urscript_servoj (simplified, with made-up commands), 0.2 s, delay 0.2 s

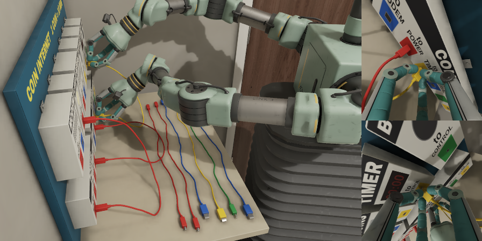R joints 103 27 -96 75 85 -55 -126, 763 -103 1114, 75 28 -60, -56 -21 -80, 13, tips 0 -4 143, 18 11 144, -15 10 145. L joints 83 -8 -90 54 61 -98 -62, 736 -27 955, 75 28 -60, 57 21 80, 11, tips 0 4 143, 17 -8 145, -17 -7 146. Torso joints 340. Base. Camera 377 744 1504, 9 -81 -58, -99 -11 0
right: servoj([1.7984, 0.4686, -1.6689, 1.3169, 1.4793, -0.9655, -2.2008])
right: rq_move(231)
right: set_thumb([0.000, -0.004, 0.143])
right: set_index([0.018, 0.011, 0.144])
right: set_middle([-0.015, 0.010, 0.145])
left: servoj([1.4532, -0.1359, -1.5783, 0.9372, 1.0649, -1.7097, -1.0789])
left: rq_move(235)
left: set_thumb([0.000, 0.004, 0.143])
left: set_index([0.017, -0.008, 0.145])
left: set_middle([-0.017, -0.007, 0.146])
set_torso([0.340])
set_base([0.000, 0.000, 0.0000])

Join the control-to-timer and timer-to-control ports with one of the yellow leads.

right: servoj([1.7970, 0.4752, -1.6696, 1.3322, 1.4593, -0.9602, -2.1863])
right: rq_move(195)
right: set_thumb([0.000, -0.022, 0.146])
right: set_index([0.023, 0.013, 0.146])
right: set_middle([-0.020, 0.012, 0.146])
left: servoj([1.4519, -0.1324, -1.5814, 0.9503, 1.0577, -1.7140, -1.0661])
left: rq_move(199)
left: set_thumb([0.000, 0.021, 0.146])
left: set_index([0.021, -0.012, 0.146])
left: set_middle([-0.020, -0.012, 0.146])
set_base([0.000, 0.000, -0.0010])
